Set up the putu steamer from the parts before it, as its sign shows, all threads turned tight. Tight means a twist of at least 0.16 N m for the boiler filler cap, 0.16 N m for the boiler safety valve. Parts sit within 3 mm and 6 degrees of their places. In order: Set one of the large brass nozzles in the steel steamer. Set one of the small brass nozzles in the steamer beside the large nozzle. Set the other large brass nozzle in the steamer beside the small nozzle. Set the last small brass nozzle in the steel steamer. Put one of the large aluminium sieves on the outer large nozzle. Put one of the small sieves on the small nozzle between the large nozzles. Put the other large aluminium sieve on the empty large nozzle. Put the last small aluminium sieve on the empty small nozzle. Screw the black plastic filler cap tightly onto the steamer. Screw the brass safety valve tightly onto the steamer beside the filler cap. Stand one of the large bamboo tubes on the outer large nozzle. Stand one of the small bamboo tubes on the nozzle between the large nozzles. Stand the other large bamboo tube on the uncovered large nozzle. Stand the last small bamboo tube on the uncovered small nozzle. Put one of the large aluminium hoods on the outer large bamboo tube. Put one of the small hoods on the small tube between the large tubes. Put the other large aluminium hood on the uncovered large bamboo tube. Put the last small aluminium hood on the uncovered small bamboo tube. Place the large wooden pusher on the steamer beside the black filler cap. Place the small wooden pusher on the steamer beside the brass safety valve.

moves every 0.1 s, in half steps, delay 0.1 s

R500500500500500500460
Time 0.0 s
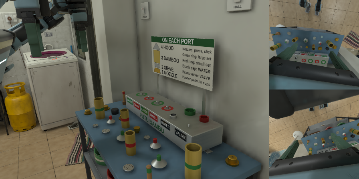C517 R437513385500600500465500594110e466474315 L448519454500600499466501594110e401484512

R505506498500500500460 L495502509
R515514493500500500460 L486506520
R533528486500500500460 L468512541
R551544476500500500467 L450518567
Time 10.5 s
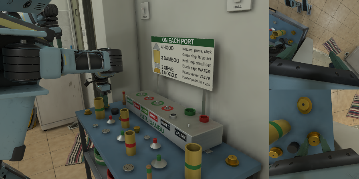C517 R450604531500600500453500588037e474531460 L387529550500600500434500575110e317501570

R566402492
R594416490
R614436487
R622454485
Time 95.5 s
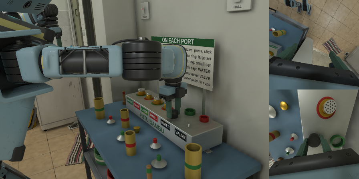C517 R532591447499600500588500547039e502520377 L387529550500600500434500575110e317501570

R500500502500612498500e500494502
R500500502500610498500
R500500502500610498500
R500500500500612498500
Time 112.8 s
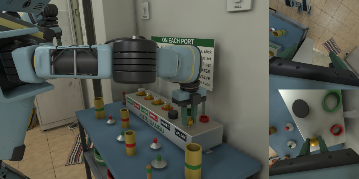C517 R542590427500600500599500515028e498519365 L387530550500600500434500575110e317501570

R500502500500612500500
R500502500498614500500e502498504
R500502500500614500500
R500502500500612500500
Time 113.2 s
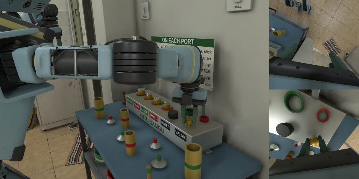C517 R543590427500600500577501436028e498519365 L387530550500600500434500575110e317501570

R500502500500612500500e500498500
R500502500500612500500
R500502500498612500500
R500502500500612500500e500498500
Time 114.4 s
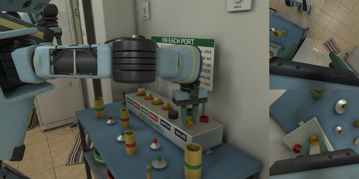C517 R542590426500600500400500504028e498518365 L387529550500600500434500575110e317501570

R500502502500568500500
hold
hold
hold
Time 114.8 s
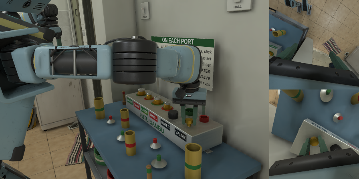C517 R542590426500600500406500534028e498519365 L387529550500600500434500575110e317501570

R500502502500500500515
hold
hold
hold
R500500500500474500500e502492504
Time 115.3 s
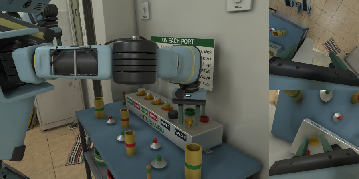C517 R542590426500600500406500534043e498519365 L387529550500600500434500575110e317501570

R500500500500430500500
R502498502500398500500
R500500500500388500500
R500500500500388500500
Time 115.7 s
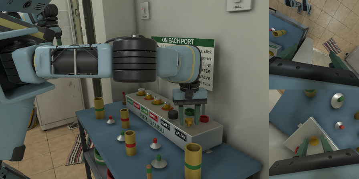C517 R543590426500600500402500480043e498518365 L387529550500600500434500575110e317501570

R498500498500388500500
R498500500500386500500e500496500
R498500498500386500500
R500498500500388500500
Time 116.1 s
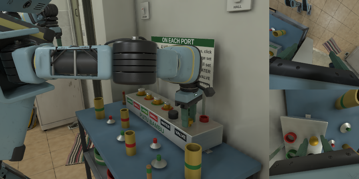C517 R542590426500600500449500414043e498518365 L387529550500600500434500575110e317501570

R498502498500388500500
R500500500500388500500
R500500500500386500500e500498500
R500500500500386500500
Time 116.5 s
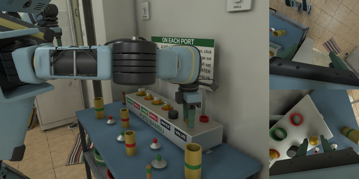C517 R542590426500600500530500404043e498519365 L387529550500600500434500575110e317501570

R500500500500388500500
R500502500500388500500e500498500
R502500500500386500500
R502498502500386500500
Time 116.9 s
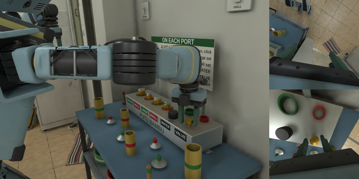C517 R542590426500600500591500458043e498519365 L387529550500600500434500575110e317501570

R502500502500388502500
R502502500500388502500e500498502
R502500500500388500500
R502498502500386500500
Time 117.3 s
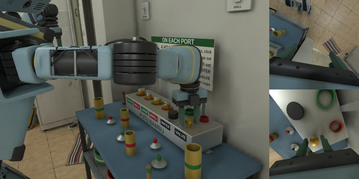C517 R542590426499600500595501530043e498519365 L387529550500600500434500575110e317501570

R498502500500386500500
R500500500500388500500e500498500
R500500500500388500500
R500500502500386500500
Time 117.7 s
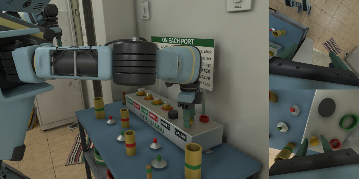C517 R543590426500600500532500595043e498519365 L387529550500600500434500575110e317501570

R500500500500386500500
R500500498500388500500e502496502
R500500500500388500500
R500500500500412500500
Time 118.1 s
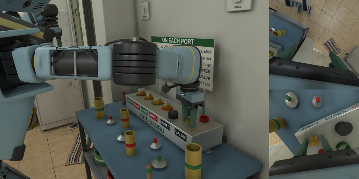C517 R543590426500600500460500592043e498519365 L387530550500600500434500575110e317501570

R500500500498456500500
R500500500498488500460
R500500500500500500460
R500500500500502500461
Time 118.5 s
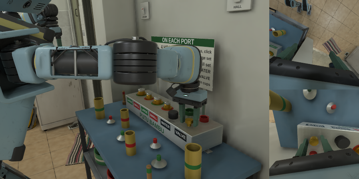C517 R543590426500600500427500569032e498519365 L387529550500600500434500575110e317501570

hold
R500500500500524500500
R500500500500568500500
R500500500500600500500
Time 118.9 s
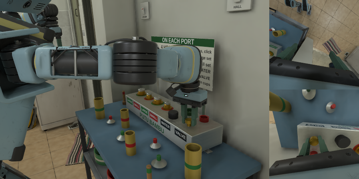C517 R543590426500600500438500578028e498519365 L387529550500600500434500575110e317501570

R498500500500610500500e500496500
R498500500500612500500
R498500500500612500500
R498500502500612498500
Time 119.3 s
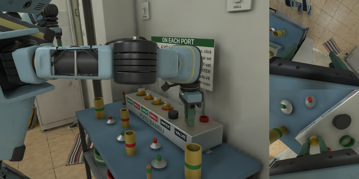C517 R543590426500600500514500599028e498519365 L387529550500600500434500575110e317501570

R500500502500612498500e498496498
R500500502500612500500
R500500502500612500500
R500500502500612498500
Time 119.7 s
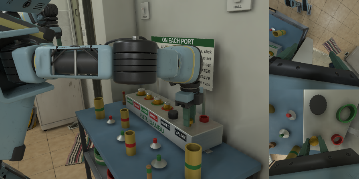C517 R543590426499600500576501565028e498519365 L387529550500600500434500575110e317501570

R500500502500612498500e500494500
R500500502500612498500
R500500502500612498500
R500500502500610498500
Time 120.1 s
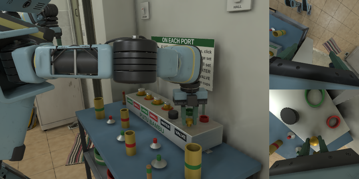C517 R542590426499600500597501477028e498519365 L387529550500600500434500575110e317501570

R500500502500610498500
R500500502500612498500e500496500
R502500502498612498500
R502500502498612498500
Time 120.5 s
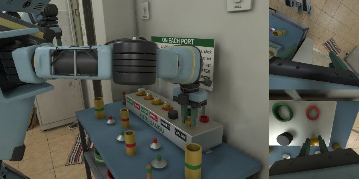C517 R542590426499600501549501413028e498518365 L387529550500600500434500575110e317501570

R502500502498612498500
R502500502498612498500e502496504
R502500500498612498500
R502500500498612500500
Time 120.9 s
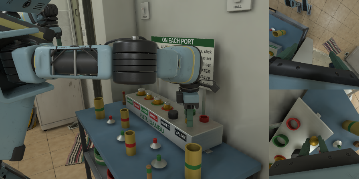C517 R542590426500600501469500405028e498518365 L387530550500600500434500575110e317501570

R502500500498612500500
R500500500498588500500
R500500500498544500500
hold
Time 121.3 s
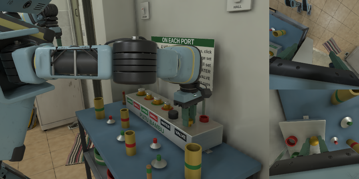C517 R542590426500600500415500447028e498519365 L387529550500600500434500575110e317501570

hold
R500500500500500500515
hold
hold
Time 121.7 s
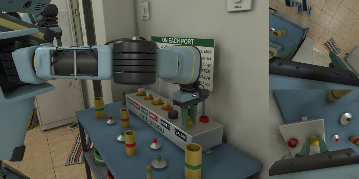C517 R542590426500600501414500448040e498519365 L387529550500600500434500575110e317501570

hold
R500500500498492500500
R500500500498454500500e500494502
R498500500500412500500
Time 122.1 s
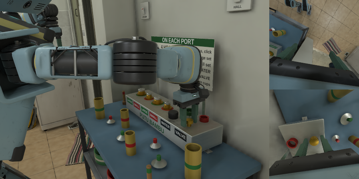C517 R542590426500600500418500443043e498518365 L387529550500600500434500575110e317501570

R498500498500392500500
R498502498500388502500
R500500500500388502500e498496498
R500500500500388500500
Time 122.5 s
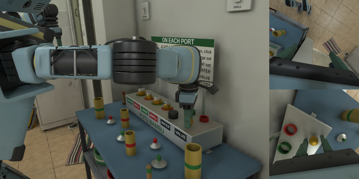C517 R542590426499600500483500402043e498519365 L387529550500600500434500575110e317501570

R500498500500388500500
R498500498500388500500
R500500500500388500500
R500500500500390500500e500494500
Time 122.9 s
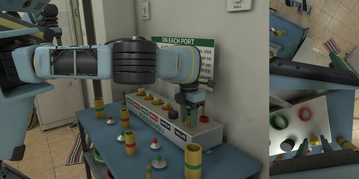C517 R542590426500600500561500421043e498519365 L387529550500600500434500575110e317501570

R502500500500390502500
R502500502500388502500
R502500502500388500500
R502500502500388500500
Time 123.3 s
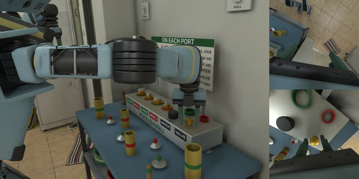C517 R542590426500600500600500491043e498519365 L387529550500600500434500575110e317501570

R500500500500388500500
R500500500500388500500e500496500
R500500500500388502500
R502500502500388502500
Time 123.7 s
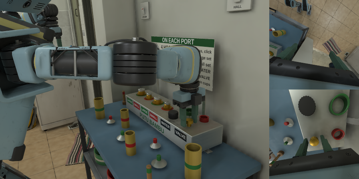C517 R542590426500600500574500567043e498519365 L387529550500600500434500575110e317501570

R500502500500388500500
R500500500500388500500
R500500498500388500500e502496502
R500500500500390500500
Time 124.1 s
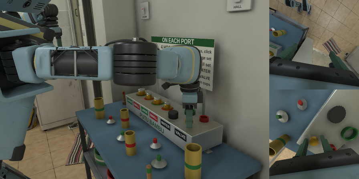C517 R542590426500600500500500600043e498519365 L387529550500600500434500575110e317501570

R500498500500390500500
R500500500500396502500
R500502500500434502500
R500500500500476500460
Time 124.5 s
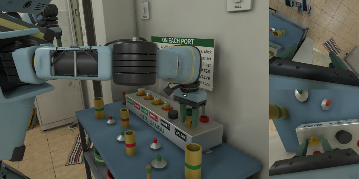C517 R543590426499600500431499572043e498520365 L387529550500600500434500575110e317501570

R500498500500496498460
R500500500500500500460
hold
R500500500500508500500
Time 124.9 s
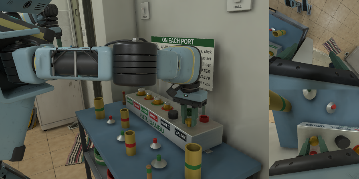C517 R543590426500600500428500569028e498520365 L387529550500600500434500575110e317501570

R500500500500546500500
R500500500500588500500e502494504
R500500500500608500500
R500500500500610500500
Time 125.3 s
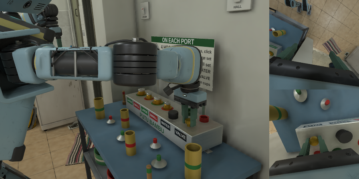C517 R543590426500600500463500593028e498519365 L387529550500600500434500575110e317501570

R500500500500612500500
R500500500500612500500
R500500502500612500500e502494504
R500500502500612500500
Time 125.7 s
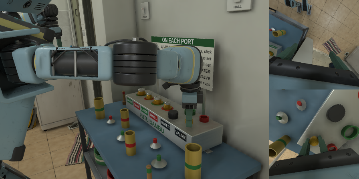C517 R543590426500600500543500590028e498519365 L387529550500600500434500575110e317501570

R500500502500612500500
R500500500500612500500
R500500502500612500500
R500500502498612500500e500496502
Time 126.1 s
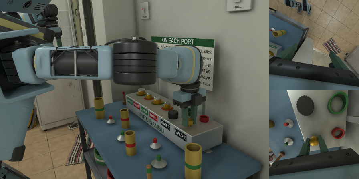C517 R543590426500600500592500538028e498519365 L387529550500600500434500575110e317501570

R500500502498612500500
R500500502500610500500
R500500502500612498500
R500500502500612500500e502494504
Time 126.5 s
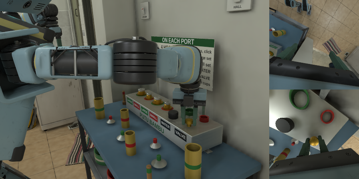C517 R542590426500600500591501458028e498519365 L387529550500600500434500575110e317501570

R500500502500612500500
R500500502500612498500
R500500502500612500500
R500500502500612500500
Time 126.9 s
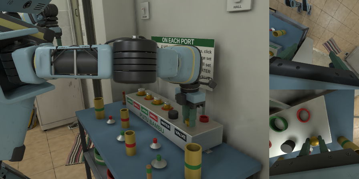C517 R542590426500600500530500405028e498519365 L387529550500600500434500575110e317501570

R500500502498612498500e500496502
R500500500498612500500
R500500500500612500500
R500500500500604500500
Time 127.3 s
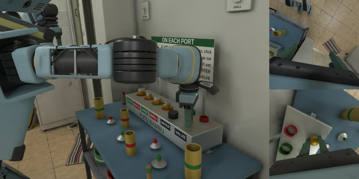C517 R542590426500600500441500419028e498519365 L387529550500600500434500575110e317501570

R500500500500566500500
hold
R500500500500504500500
hold
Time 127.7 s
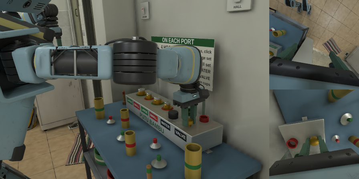C517 R542590426500600500415500448028e498519365 L387529550500600500434500575110e317501570

R500500500500500500515
hold
hold
hold
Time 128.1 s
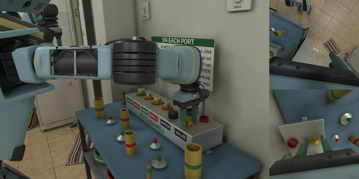C517 R542590426500600500415500448043e498519365 L387529550500600500434500575110e317501570

R500500500500492500500
R500500500500454500500e500496500
R498500500500412500500
R498500500500392500500
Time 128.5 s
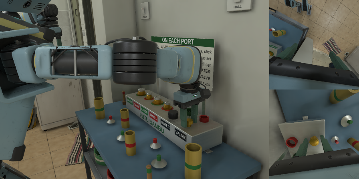C517 R542591426500600500429500430043e498519365 L387530550500600500434500575110e317501570

R498500498500390500500e500496500
R498500498500388500500
R500500500500388500500
R500502498498388500500
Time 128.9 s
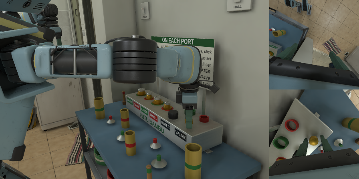C517 R542590426500600501493501400043e498518365 L387529550500600500434500575110e317501570

R500500500500388500500
R500500500500388500500e500494500
R500500500500390500500
R500498502500390500500
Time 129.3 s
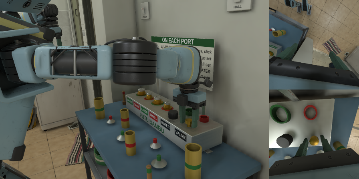C517 R542591426500600500576500435043e498518365 L387529550500600500434500575110e317501570

R502500500500388502500
R502500500500388502500
R502502502500388500500
R502500502500388500500e502496504
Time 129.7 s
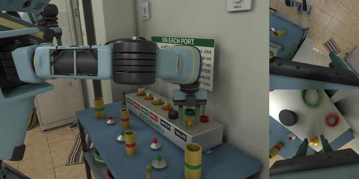C517 R542591426500600500599500512043e498519365 L387529550500600500434500575110e317501570

R500500500500388500500
R500498500500388500500
R500500500500388500500
R500500500500388502500
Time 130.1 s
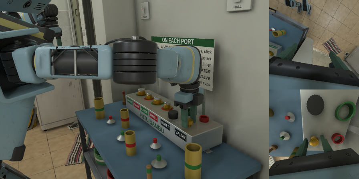C517 R542590426500600500558500581043e498519365 L387529550500600500434500575110e317501570

R500500500500390502500e502496504
R500500500500388500500
R500500500500388500500
R500500500500388500500
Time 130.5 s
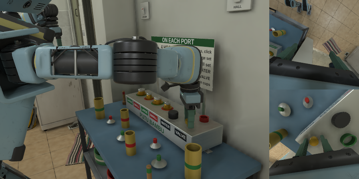C517 R542590426500600500479500598043e498519365 L387529550500600500434500575110e317501570

R500500500500396500500
R500500500500434500500
R500500500500476500460
R500500500500496500460
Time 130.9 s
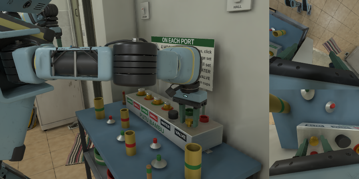C517 R542591426500600500428500569043e498520365 L387529550500600500434500575110e317501570

R500500500500500500461
hold
R500500500500508500500
R500500500500546500500e502494504
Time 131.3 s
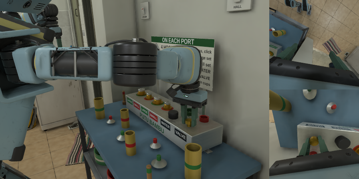C517 R543590426500600500428500569028e498520365 L387529550500600500434500575110e317501570

R500500500500588500500
R500500500500608500500
R500500500500612500500
R500500500500612500500e500498500
